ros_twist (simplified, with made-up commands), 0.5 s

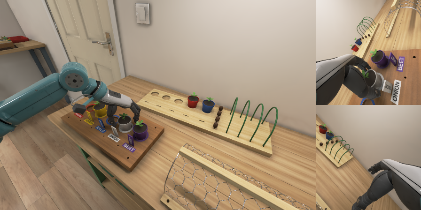R 502 -308 239, 0 0 -100, 100 0 0, 96, tips 15 -12 123, 21 106 124, 4 106 125. L 473 319 62, 1 0 -100, -75 66 -1, 64, tips 15 -8 125, 24 -86 125, 6 -87 126. Base. Head 27 37. Camera 206 40 418, 70 37 -61, 46 -89 0

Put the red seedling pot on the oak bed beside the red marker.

right_twist: {linear: {x: 0.000, y: 0.000, z: 0.000}, angular: {x: 0.00, y: 0.00, z: 0.00}}
right_gripper: {position: 0.096}
right_thumb: {thumb_x: 0.000, thumb_y: 0.000, thumb_z: 0.000}
right_index: {index_x: 0.000, index_y: 0.000, index_z: 0.000}
right_middle: {middle_x: 0.000, middle_y: 0.000, middle_z: 0.000}
left_twist: {linear: {x: 0.000, y: 0.000, z: 0.050}, angular: {x: 0.00, y: 0.00, z: 0.00}}
left_gripper: {position: 0.064}
left_thumb: {thumb_x: 0.000, thumb_y: 0.000, thumb_z: 0.000}
left_index: {index_x: 0.000, index_y: 0.000, index_z: 0.000}
left_middle: {middle_x: 0.000, middle_y: 0.000, middle_z: 0.000}
cmd_vel: {linear: {x: 0.000, y: 0.000}, angular: {z: 0.000}}
head: {pan: 0.00, tilt: 0.00}
